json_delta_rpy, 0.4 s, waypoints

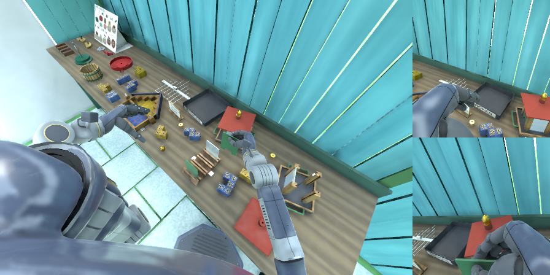R 498 52 1080, 29 77 -57, 94 -32 5, 0, tips 16 43 122, 22 57 123, 5 57 123, -12 60 122, -27 74 110. L 368 344 1207, 35 -59 -73, -92 -37 -14, 96, tips 15 12 123, 21 -106 124, 4 -106 125, -13 -107 122, -28 -104 102. Base. Head 19 56. Camera 100 25 1651, 53 18 -83, 32 -95 0

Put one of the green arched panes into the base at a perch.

{"right": {"position": {"x": 23.2, "y": -147.5, "z": 25.6}, "rotation": {"roll": -0.4, "pitch": -0.9, "yaw": 4.7}, "thumb": {"thumb_x": 1.4, "thumb_y": 10.3, "thumb_z": -4.0}, "index": {"index_x": -0.5, "index_y": -5.6, "index_z": -2.1}, "middle": {"middle_x": 0.2, "middle_y": -3.8, "middle_z": -1.6}, "little": {"little_x": 0.1, "little_y": 0.2, "little_z": 0.0}}, "left": {"position": {"x": -0.1, "y": -0.4, "z": 0.2}, "rotation": {"roll": 0.1, "pitch": -0.1, "yaw": 0.0}}}
